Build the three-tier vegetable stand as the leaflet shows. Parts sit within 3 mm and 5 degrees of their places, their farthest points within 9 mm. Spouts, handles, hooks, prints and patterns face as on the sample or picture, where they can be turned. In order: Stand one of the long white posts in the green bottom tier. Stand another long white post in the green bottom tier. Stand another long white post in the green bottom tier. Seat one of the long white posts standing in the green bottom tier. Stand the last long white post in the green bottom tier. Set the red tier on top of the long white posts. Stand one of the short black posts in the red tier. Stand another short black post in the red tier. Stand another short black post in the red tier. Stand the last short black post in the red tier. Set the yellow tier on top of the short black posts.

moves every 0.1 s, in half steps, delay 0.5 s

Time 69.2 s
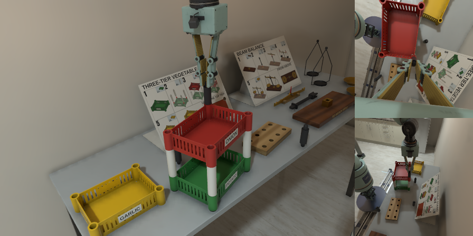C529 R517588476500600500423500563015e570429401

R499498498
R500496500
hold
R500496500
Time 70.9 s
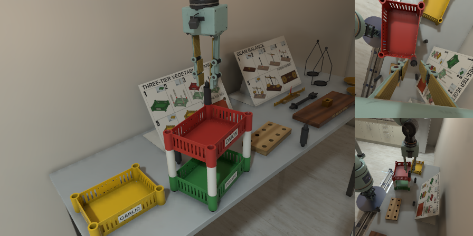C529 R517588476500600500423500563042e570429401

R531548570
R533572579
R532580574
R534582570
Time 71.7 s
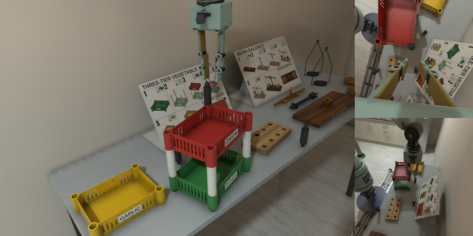C529 R524590492500600498423501563042e572433410

R530588566
R525588560
R522586549
R515568531
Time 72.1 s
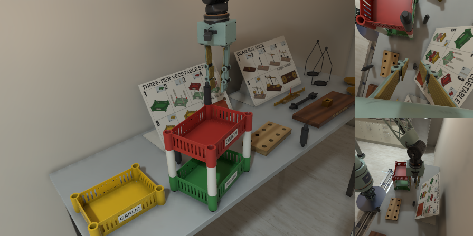C529 R530608507500600498423501563042e569443427

R508550517
R502524506
hold
R500500500
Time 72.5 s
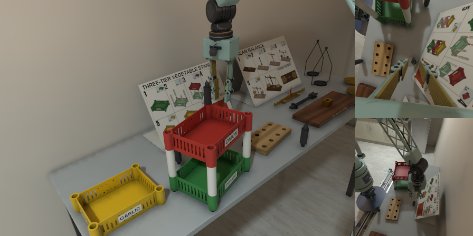C529 R536626519500600498423501563042e568455443

hold
R500504500
R500512497
R501524494
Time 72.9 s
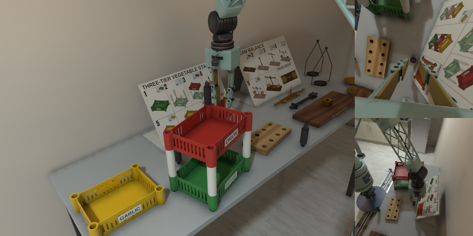C529 R538635523500600499423500563042e568462451

R499534493
R501534494
R500526497
R499514498
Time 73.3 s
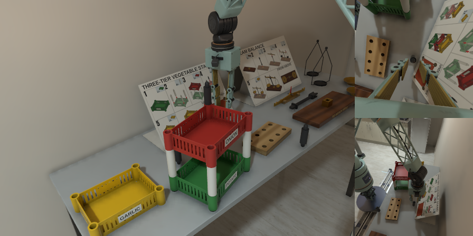C529 R538635523500600500423500563042e567462450

R500504500
R500502500
hold
hold
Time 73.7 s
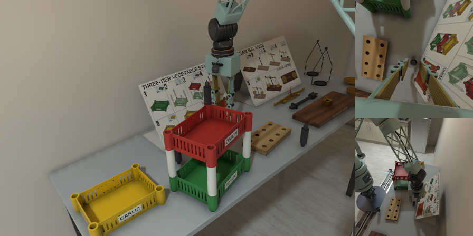C529 R538641522500600500423500563042e566464453

R500500500500500500460
R500500500500500500460
R500500500500500500460
hold
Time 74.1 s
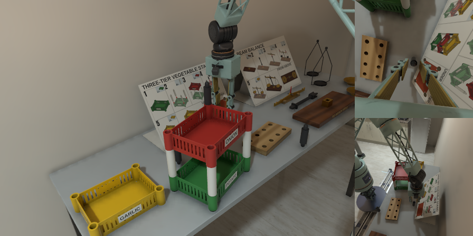C529 R538643521500600500423500563042e566465454

R500500500500500500470
hold
R500496500
R501476494
R503454485
R505430465
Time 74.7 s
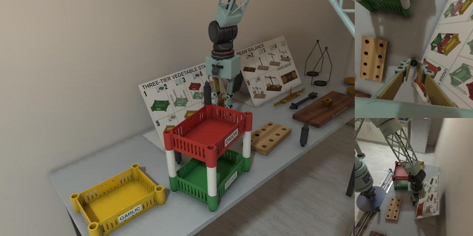C529 R538643521500600500423500563016e566465454

R507418445
R509412431
R509414428
R509418428
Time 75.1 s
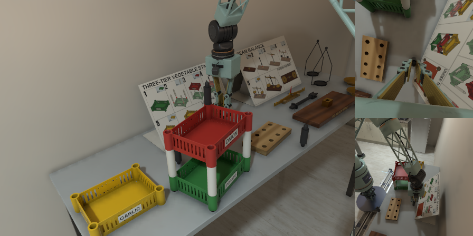C529 R538641521500600500423500563015e566464452

R509418426
R511420424
R511422422
R510424420
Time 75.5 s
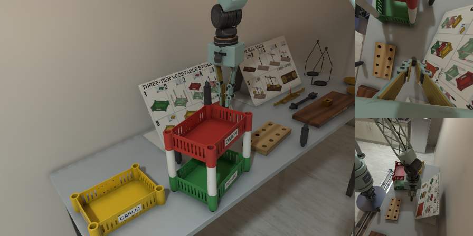C529 R539625511499600502423498563015e570451439

R510426417
R510430417
R510434414
R513438407
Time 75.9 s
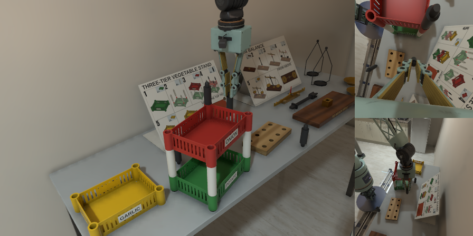C529 R541608496499600502423498563015e575437421

R511444406
R513456407
R510470414
R508492437
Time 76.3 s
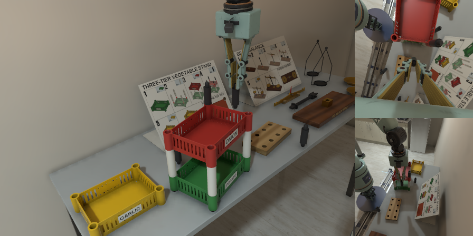C529 R543593479499600502423498563015e582426401

R504510463
R500514487
hold
hold
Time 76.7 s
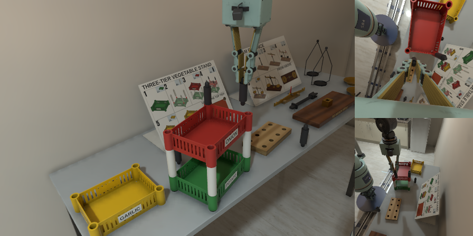C529 R546581460499600502423498563015e590419381

R500500500
R502502499
R502510499
R500518497
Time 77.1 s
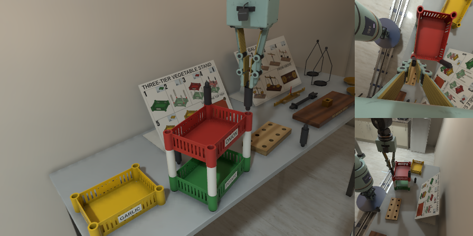C529 R547581451500600500423500563015e592417375

R499522498
R500520500
R500518500
R500518500
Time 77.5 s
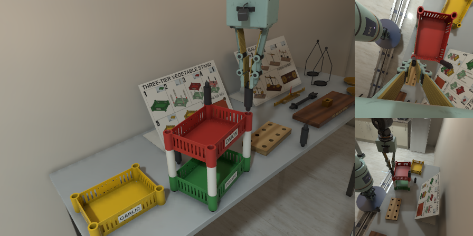C529 R547581451500600500423500563015e592417376

R500518500
R500524500
R500526500
R500526500
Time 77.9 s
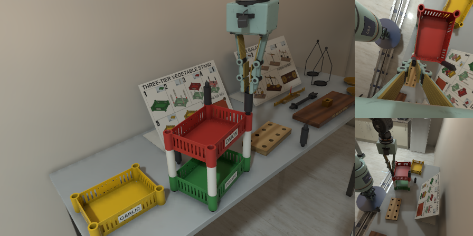C529 R547586451500600500423500563015e590418378

R500526500
R500530500
R500524500
R498514501
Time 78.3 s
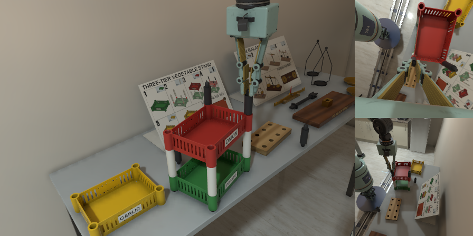C529 R547588451500600500423500563014e589419380

R498506501
R500498500
R500496500
hold
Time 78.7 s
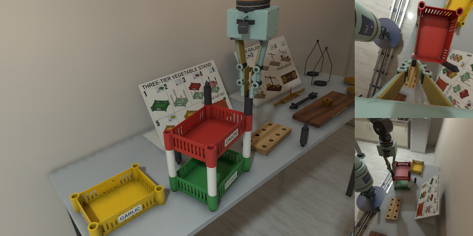C529 R547589451500600500423500563015e589419381

hold
hold
R500498500500500500527
hold
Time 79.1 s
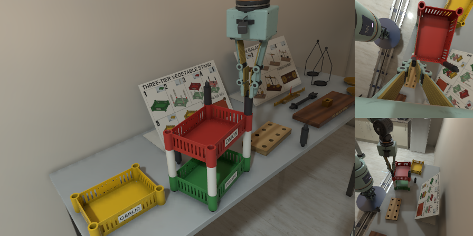C529 R547589451500600500423500563014e589419381

hold
hold
hold
hold
R500486500
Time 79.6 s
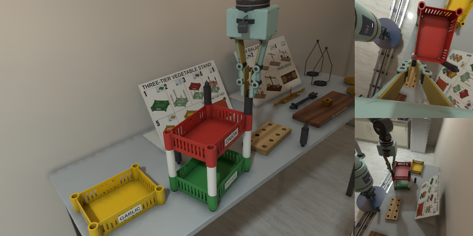C529 R547589451500600500423500563016e589419380

R500462500
R511444504
R530444515
R554472526500500500500
R575512535
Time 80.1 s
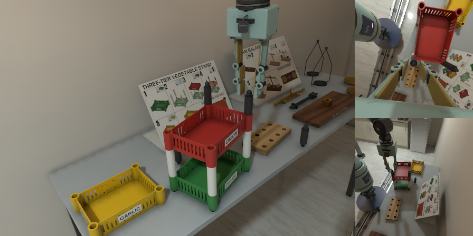C529 R547588451500600500423500563042e589419380

R585546542
R588566542
R587572540
R583576539
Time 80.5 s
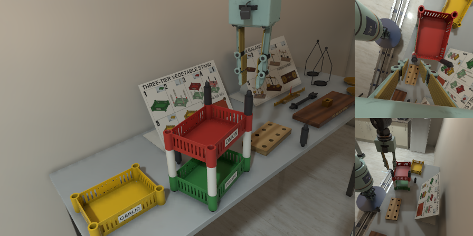C529 R550579452500600500423500563042e594417374

R583580539
R581580537
R580578538
R581580537
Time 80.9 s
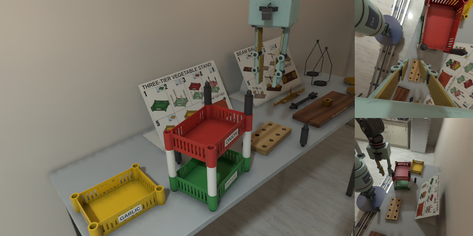C529 R566585460498600499423499563042e597418381

R581580537
R581580537
R577582535
R569584531
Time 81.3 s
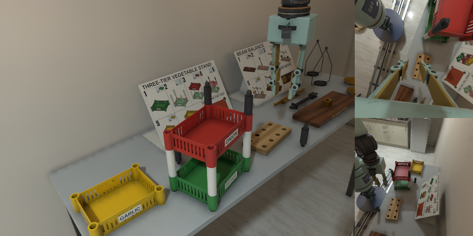C529 R583601468498600499423499563042e599423398

R553576524
R533560512
R515538503
R504518499
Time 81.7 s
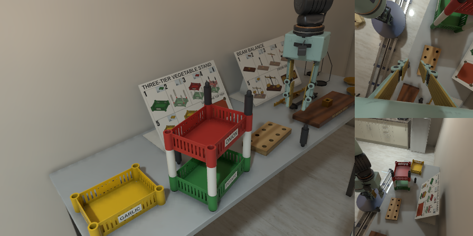C529 R599617475498600499423499563042e605431417

hold
R500500500
hold
hold
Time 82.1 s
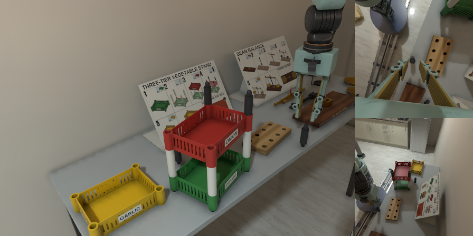C529 R610632481498600499423499563042e611440433

R502512499
R502524499
R502532499
R502532499
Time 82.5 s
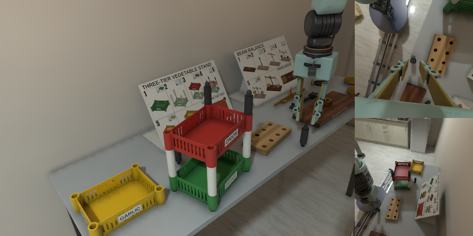C529 R610635481500600500423500563042e611441435

R502524499
R501516502
hold
R500502500
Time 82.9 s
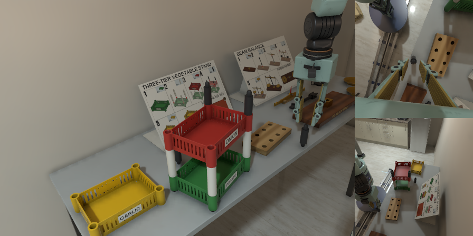C529 R611637480500600500423500563042e611443437

hold
hold
R500500500500500500460
R500500500500500500460
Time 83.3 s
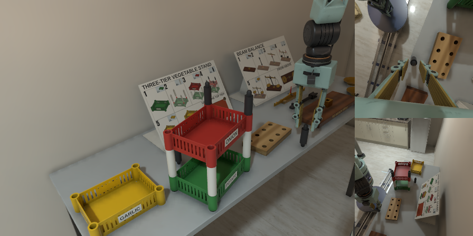C529 R611642480500600500423500563042e611446441

R500500500500500500460
hold
R500500500500500500470
hold
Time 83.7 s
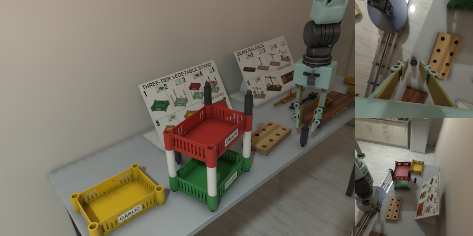C529 R611642480500600500423500563042e611446441

R499496498
R492478493
R483454485
R461434467
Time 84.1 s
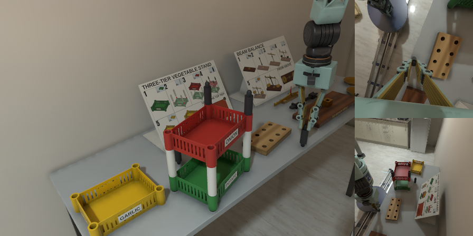C529 R611642480500600500423500563015e611446441

R441428453
R429430444
R425432442
R424436441
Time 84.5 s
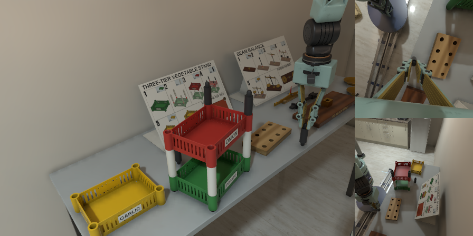C529 R610640480500600500423500563015e611445440

R423436439
R421438438
R421440438
R421442438
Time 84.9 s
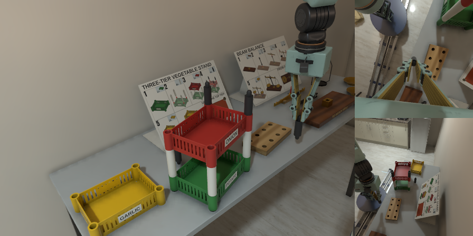C529 R598625470501600502423500563015e603434423

R420444436
R418444437
R417446439
R414448438
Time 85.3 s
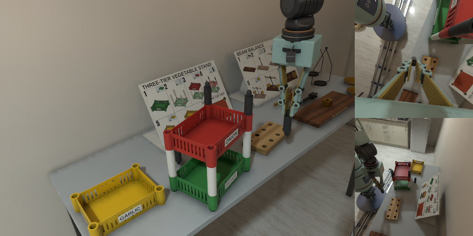C529 R582612457502600502423500563015e596425402

R414452438
R413454437
R411454438
R408458438
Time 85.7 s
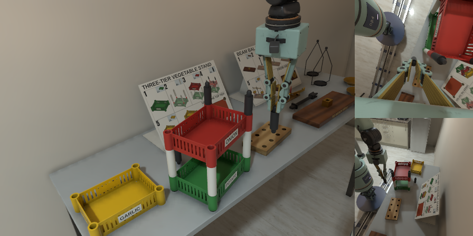C529 R565600445502600502423500563015e593419383

R406462437
R404468439
R404472439
R407478439
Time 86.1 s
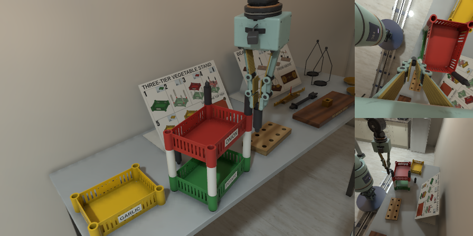C529 R548589432502600503423500563015e593416369

R413486444
R433502459
R459516474
R480514488
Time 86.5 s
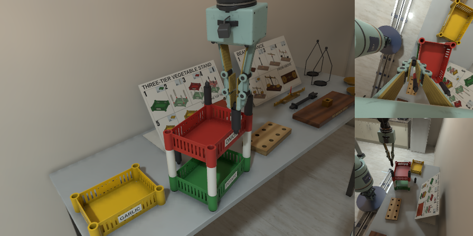C529 R529582419502600503423500564015e591415361

hold
hold
hold
R498510501
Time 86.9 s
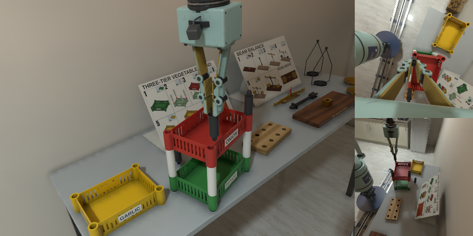C529 R513580409502600502423500563015e586416359

R498518501
R498524501
R500522500
R500520500
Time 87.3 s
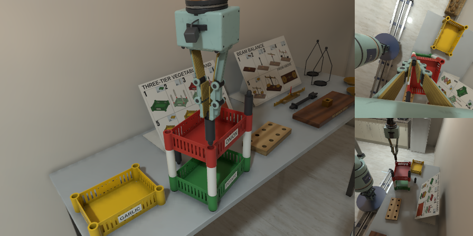C529 R512581408500600500423500563015e584416360

R500516500
R500520500
R500526500
R500528500
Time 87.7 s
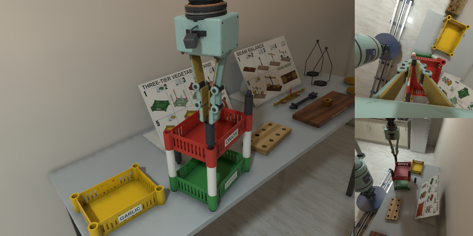C529 R511585408500600500423500563015e582417362

R500528500
R500528500
R500530500
R498522501
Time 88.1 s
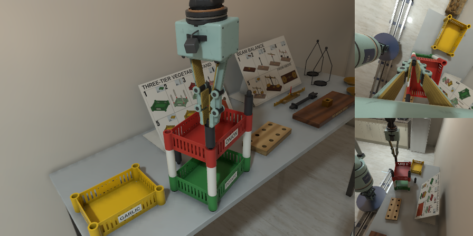C529 R512587408500600500423500563015e580417363

R498514501
R498506501
R500498500
R500496500
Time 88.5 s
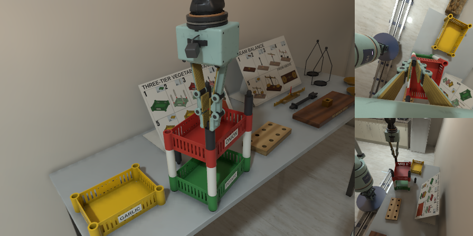C529 R512589408500600500423500563015e579417364

hold
hold
R498496501500500500527
hold
hold
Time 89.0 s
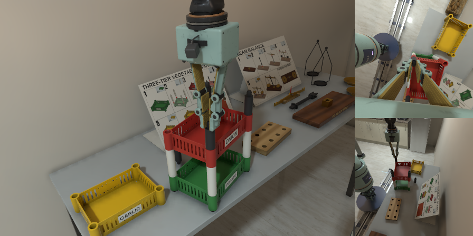C529 R512589408500600500423500563015e579418364

hold
hold
hold
R500486500
R500462500500498500500
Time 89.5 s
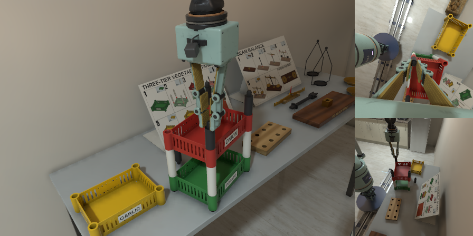C529 R511589408500600500423500563026e579417364

R498436510500494500500
R490420526500490500500
R477434552499486498500
R466464576499484498500
